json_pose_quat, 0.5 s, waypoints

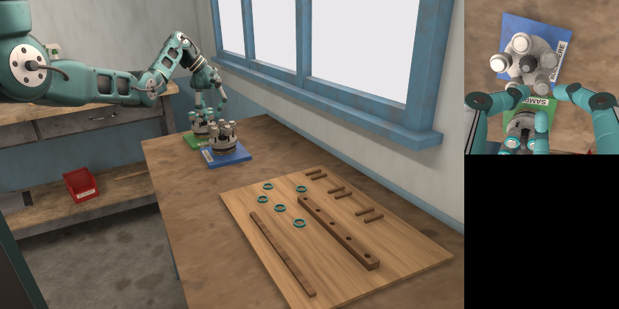R 465 464 157, 0 0 -100, -97 25 0, 33, tips 0 -25 153, 22 13 153, -21 12 152. Base. Camera 286 -580 498, 20 88 -43, 96 -27 -10
{"arm": {"position": [0.465, 0.464, 0.157], "rotation": [0.001, -0.613, 0.790, 0.000], "gripper": 0.033, "thumb": [0.000, -0.025, 0.153], "index": [0.022, 0.013, 0.153], "middle": [-0.021, 0.012, 0.152]}, "base": [0.000, 0.000, 0.000]}

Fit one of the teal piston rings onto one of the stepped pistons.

{"arm": {"rotation": [0.001, -0.618, 0.786, 0.000], "gripper": 0.109, "thumb": [0.000, -0.069, 0.156], "index": [0.061, 0.035, 0.156], "middle": [-0.062, 0.036, 0.156]}}
